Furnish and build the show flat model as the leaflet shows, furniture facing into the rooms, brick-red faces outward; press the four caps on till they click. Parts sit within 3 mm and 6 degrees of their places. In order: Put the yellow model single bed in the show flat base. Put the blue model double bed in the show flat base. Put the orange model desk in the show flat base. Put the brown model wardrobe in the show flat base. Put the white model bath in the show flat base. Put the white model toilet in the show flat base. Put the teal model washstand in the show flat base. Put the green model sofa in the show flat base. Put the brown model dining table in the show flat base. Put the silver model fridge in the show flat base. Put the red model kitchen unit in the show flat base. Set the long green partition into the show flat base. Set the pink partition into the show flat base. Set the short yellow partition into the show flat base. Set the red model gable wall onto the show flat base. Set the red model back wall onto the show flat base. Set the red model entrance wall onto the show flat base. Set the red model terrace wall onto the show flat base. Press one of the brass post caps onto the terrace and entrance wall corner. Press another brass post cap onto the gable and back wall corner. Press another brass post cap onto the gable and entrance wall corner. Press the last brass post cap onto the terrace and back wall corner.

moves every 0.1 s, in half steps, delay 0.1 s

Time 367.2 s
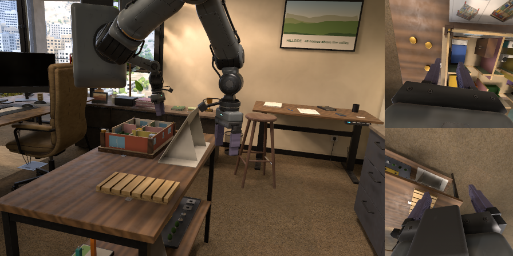C513 R531572485500600500537500407094e500453438 L455593706518598494465500406040e378499684

L546540555505490515500
L549560557505488515500
L544574554505490515500
L531580541505492515500
L519578526506494513500
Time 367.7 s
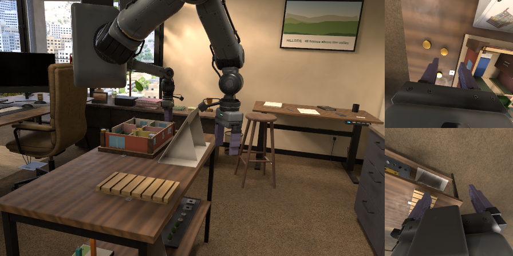C513 R531572485500600500537500407094e500453438 L467607720505600498474499403049e403515684

L508562514505498508500
L501540506502500504500
L498520503
hold
L499502502
